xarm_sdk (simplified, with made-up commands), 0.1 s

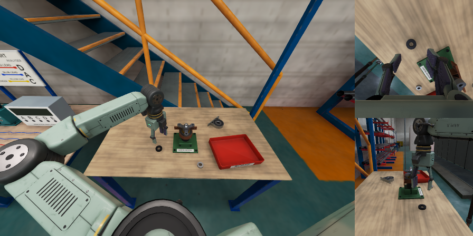R 633 -69 115, 0 0 -100, 61 -80 0, 61. Base. Camera 234 -28 602, 69 -25 -68, -34 -94 0
arm.set_servo_cartesian([633.3, -69.0, 115.2, 179.9, 0.0, 37.3])
arm.set_gripper_position(433)
base.move(0.0, 0.0, 0.0)

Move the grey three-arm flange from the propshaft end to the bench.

arm.set_servo_cartesian([632.1, -93.6, 159.9, 180.1, 0.1, 33.3])
arm.set_gripper_position(491)
